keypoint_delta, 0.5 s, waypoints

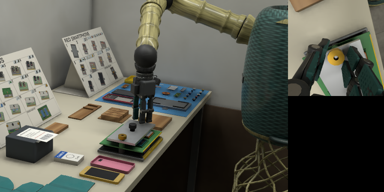R 34 608 1699, 1 100 -1, 51 -1 -86, 35. Base. Camera 1494, 2 30 95, 100 -7 0

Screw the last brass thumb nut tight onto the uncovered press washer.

R500500499472500456526500549 B500500500
